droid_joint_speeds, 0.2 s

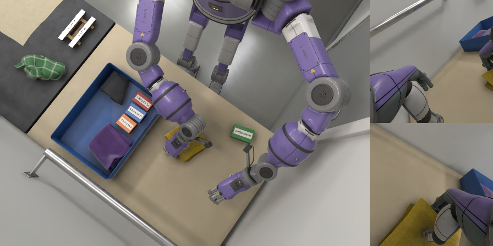R joints 82 -3 -85 61 35 -83 95, 538 77 21, -15 8 -99, 88 -45 -17, 34, tips 15 25 123, 21 73 125, 4 75 124, -13 74 122. L joints 125 46 -147 77 31 12 75, 620 269 126, 22 -14 -97, -81 52 -26, 66, tips 15 -6 124, 21 -87 125, 4 -87 125, -13 -87 122. Torso joints 479. Base. Camera 615 128 1302, -14 -6 -99, -40 92 0

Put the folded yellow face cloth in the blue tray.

[-0.01, 0.01, 0.01, 0.02, 0.01, 0.00, 0.00, 0.74, 0.000, 0.009, -0.002, 0.000, -0.010, -0.001, 0.000, -0.016, 0.001, 0.000, -0.011, 0.000, 0.00, 0.00, 0.00, 0.00, 0.00, 0.00, 0.00, 0.31, 0.000, 0.000, 0.000, 0.000, 0.000, 0.000, 0.000, 0.000, 0.000, 0.000, 0.000, 0.000, 0.000, 0.000, 0.000, 0.00]
